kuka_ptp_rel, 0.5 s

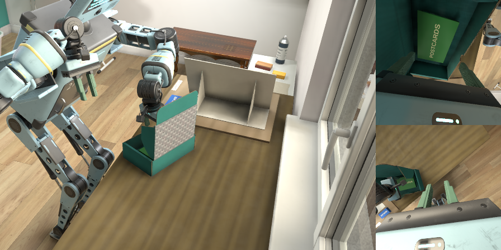R joints 147 66 -69 128 107 -115 85, 379 -314 379, 32 -11 -94, -34 -94 -1, 30. L joints 128 -3 -104 81 94 -89 -26, 491 -40 114, 8 23 -97, -95 32 0, 110. Torso joints 355. Base. Camera 1047 -1182 1002, -29 78 -56, 92 39 7

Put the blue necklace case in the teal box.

R: PTP_REL {A1 0.21, A2 -0.12, A3 0.13, A4 -0.21, A5 0.14, A6 -0.20, A7 -0.03}
L: PTP_REL {A1 10.24, A2 8.55, A3 6.22, A4 11.47, A5 8.19, A6 -7.89, A7 9.46}
SET_torso({t1 -1.7})
